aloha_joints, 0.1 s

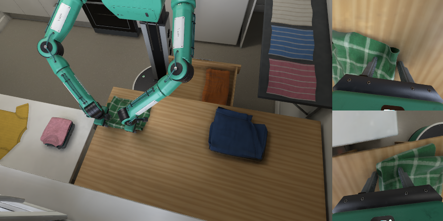R joints 67 20 -108 66 84 -62 -41, 610 -129 800, -10 0 -99, -99 -2 10, 57. L joints 66 12 -106 61 82 -64 -36, 610 60 801, -10 1 -100, 100 1 -10, 56. Torso joints 800. Base. Camera 993 463 1984, -40 -19 -90, -24 97 -9
[1.151, 0.208, -1.850, 1.067, 1.436, -1.123, -0.629, 0.51, 1.173, 0.343, -1.884, 1.147, 1.464, -1.082, -0.710, 0.51, 0.800, 0.000, 0.000, 0.000]

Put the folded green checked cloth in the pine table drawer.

[1.151, 0.208, -1.850, 1.064, 1.438, -1.124, -0.632, 0.15, 1.173, 0.341, -1.883, 1.145, 1.466, -1.082, -0.712, 0.42, 0.800, 0.000, 0.000, 0.000]
